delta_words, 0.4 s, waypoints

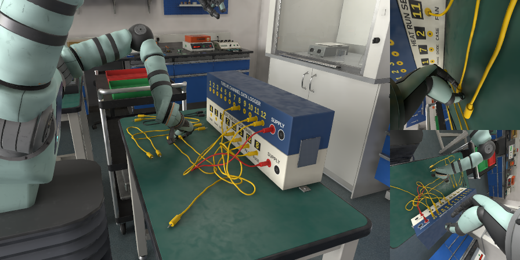R 53 6 693, 56 80 -21, -31 43 85, 9, tips 13 24 104, 13 54 105, 5 37 63. L -57 447 982, -32 76 56, -88 -2 -48, 8, tips 12 -25 104, 13 -54 105, 6 -37 63. Base. Camera 458, 0 39 92, 100 1 0

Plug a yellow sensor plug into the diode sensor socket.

R right 1 open 1t500500500i499501500m500500500 L down 2 tipaway 0 close 6t500496500i500504500m500500499
